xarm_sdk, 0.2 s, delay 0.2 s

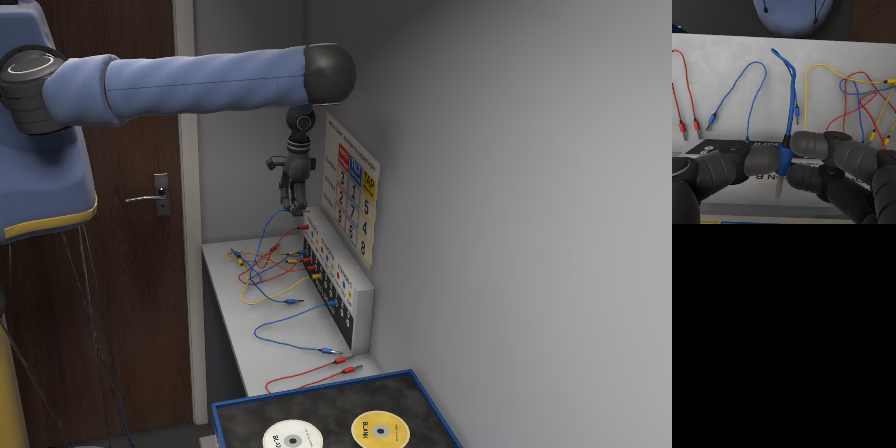R 674 -158 330, -4 1 -100, 20 98 0, 6, tips 0 -15 158, 15 14 160, -15 13 160. Base. Camera -64 -1661 1144, 45 77 -45, 88 -48 6
arm.set_servo_cartesian([674.0, -158.3, 330.2, 180.0, -2.6, 168.7])
arm.set_gripper_position(32)
arm.move_thumb(0.0, -14.7, 158.4)
arm.move_index(15.2, 14.1, 159.8)
arm.move_middle(-15.2, 13.2, 160.2)
base.move(0.0, 0.0, 0.0)

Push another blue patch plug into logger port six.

arm.set_servo_cartesian([690.9, -159.9, 432.3, 180.2, -7.6, 169.6])
arm.set_gripper_position(0)
arm.move_thumb(0.0, -6.9, 154.1)
arm.move_index(15.2, 8.3, 156.6)
arm.move_middle(-15.2, 5.2, 156.2)
